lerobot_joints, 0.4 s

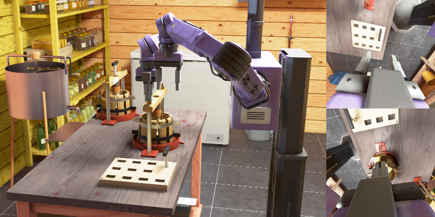R joints 119 10 77 87 -28 -103 19, 453 42 246, 0 -1 -100, 100 -8 0, 5. L joints 154 59 60 121 -9 -122 3, 360 219 342, 0 0 -100, -100 9 0, 56. Torso joints 699. Base. Camera 230 1738 712, 9 -95 -28, -100 -10 0
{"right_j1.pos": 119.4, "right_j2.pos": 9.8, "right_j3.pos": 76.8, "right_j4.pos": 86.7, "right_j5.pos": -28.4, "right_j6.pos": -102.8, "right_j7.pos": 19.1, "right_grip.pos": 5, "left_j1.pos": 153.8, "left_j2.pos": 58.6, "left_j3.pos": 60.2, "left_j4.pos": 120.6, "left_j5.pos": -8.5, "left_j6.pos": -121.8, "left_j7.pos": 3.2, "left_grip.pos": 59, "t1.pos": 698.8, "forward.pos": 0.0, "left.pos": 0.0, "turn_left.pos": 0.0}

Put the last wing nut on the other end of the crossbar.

{"right_j1.pos": 128.7, "right_j2.pos": 6.8, "right_j3.pos": 66.1, "right_j4.pos": 86.6, "right_j5.pos": -21.3, "right_j6.pos": -93.2, "right_j7.pos": 57.8, "right_grip.pos": 45, "left_j1.pos": 153.8, "left_j2.pos": 58.6, "left_j3.pos": 60.2, "left_j4.pos": 120.6, "left_j5.pos": -8.5, "left_j6.pos": -121.8, "left_j7.pos": 3.2, "left_grip.pos": 59, "t1.pos": 698.6, "forward.pos": 0.0, "left.pos": 0.0, "turn_left.pos": 0.0}
